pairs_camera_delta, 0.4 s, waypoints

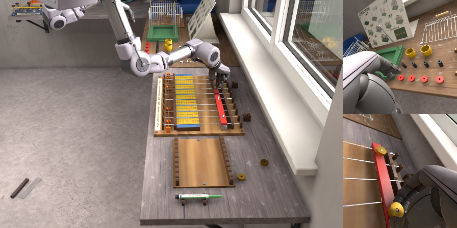R 206 -132 1501, 0 85 53, 63 -42 66, 18, tips 14 31 124, 22 66 125, 5 63 125, -12 41 59, -27 38 54. L -275 -540 1897, 1 85 53, -76 35 -54, 96, tips 15 12 123, 26 -105 124, 5 -106 125, -16 -106 122, -40 -102 103. Base. Camera 743, -1 -85 -53

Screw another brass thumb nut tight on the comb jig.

R: position x=+0 y=-1 z=+2 rotation rx=+0.0 ry=+42.0 rz=+26.0 grip=-14 thumb thumb_x=+3 thumb_y=+9 thumb_z=-2 index index_x=-1 index_y=-6 index_z=-2 middle middle_x=+0 middle_y=-4 middle_z=-2 ring ring_x=+0 ring_y=+1 ring_z=-3 little little_x=+0 little_y=+1 little_z=-2 | L: position x=+0 y=+0 z=+0 thumb thumb_x=+0 thumb_y=+0 thumb_z=+0 index index_x=+0 index_y=+0 index_z=+0 middle middle_x=+0 middle_y=+0 middle_z=+0 | base forward=+0 left=+0 turn_left=+0.0
